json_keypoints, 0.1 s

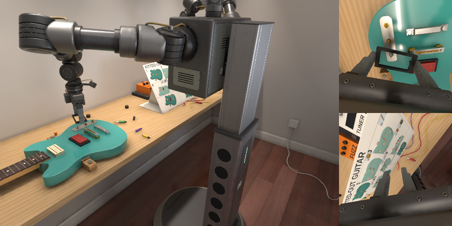R 400 -350 310, 0 0 -100, -74 -67 0, 28. L 470 383 113, 0 0 -100, -94 33 0, 87. Base. Camera -387 849 560, 54 -72 -43, -79 -61 3
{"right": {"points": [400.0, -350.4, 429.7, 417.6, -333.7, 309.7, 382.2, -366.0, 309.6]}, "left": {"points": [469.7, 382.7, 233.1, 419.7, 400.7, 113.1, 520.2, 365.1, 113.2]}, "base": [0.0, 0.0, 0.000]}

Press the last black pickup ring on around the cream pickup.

{"right": {"points": [399.9, -350.5, 429.5, 417.6, -333.9, 309.6, 382.2, -366.1, 309.5]}, "left": {"points": [444.1, 432.9, 232.0, 396.8, 444.5, 111.9, 491.8, 421.8, 112.0]}}
